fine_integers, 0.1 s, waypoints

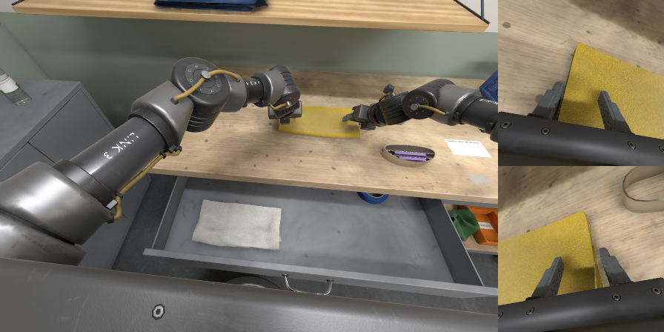R 749 -331 187, 62 13 -77, 0 -98 -17, 56. L 749 -72 188, 63 -14 -77, 0 -99 17, 56. Base. Head 6 54. Camera 123 7 713, 58 6 -81, 10 -100 0
74873,-33068,18701,-28089,869,-9840,5638,74893,-7186,18755,28095,790,9869,5633,0,0,0,1000,9493

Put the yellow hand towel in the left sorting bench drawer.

74851,-32990,17494,-28103,857,-9727,5638,74903,-7233,17455,28091,862,9762,5633,20,0,-1,897,9421
